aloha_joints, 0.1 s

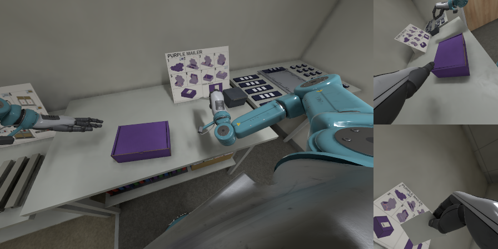R joints 71 70 -111 128 -41 -103 117, 480 -402 185, 74 -45 -50, 42 -26 87, 0, tips 15 43 123, 19 52 125, 4 51 125. L joints 103 23 -121 48 -34 59 113, 615 178 133, -9 7 -99, -26 96 9, 27, tips 55 -104 74, 26 -139 103, 4 -153 102. Torso joints 286. Base. Head -33 50. Camera 141 -42 557, 54 -35 -77, -54 -84 0
[1.790, 0.402, -2.108, 0.837, -0.597, 1.036, 1.972, 0.28, 0.055, -0.104, 0.074, 0.026, -0.139, 0.103, 0.004, -0.153, 0.102, 1.243, 1.224, -1.934, 2.232, -0.713, -1.799, 2.049, 0.00, 0.015, 0.043, 0.123, 0.019, 0.052, 0.125, 0.004, 0.051, 0.125, 0.286, 0.000, 0.000, 0.000, -0.576, 0.872]

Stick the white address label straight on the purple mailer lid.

[1.787, 0.397, -2.094, 0.850, -0.621, 1.021, 1.890, 0.30, 0.056, -0.104, 0.075, 0.027, -0.144, 0.097, 0.004, -0.153, 0.102, 1.205, 1.032, -1.880, 2.233, -0.695, -1.963, 1.932, 0.00, 0.015, 0.067, 0.112, 0.020, 0.035, 0.116, 0.005, 0.041, 0.120, 0.287, 0.000, 0.000, 0.000, -0.576, 0.872]
